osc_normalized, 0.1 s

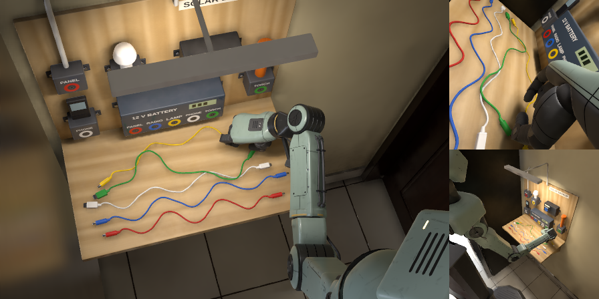R 583 -253 951, 13 -11 -99, 76 65 3, 12, tips 23 35 129, 24 79 131, 8 53 90, -14 49 79. Base. Camera 134 317 2405, 29 -32 -90, -64 -76 7

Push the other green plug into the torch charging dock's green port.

[-0.004, -0.005, -0.005, 0.011, 0.036, -0.157, 0.79, 0.000, 0.000, 0.000, 0.000, 0.000, 0.000, 0.000, 0.000, 0.000, 0.000, 0.000, 0.000, 0.000, 0.000, 0.000]
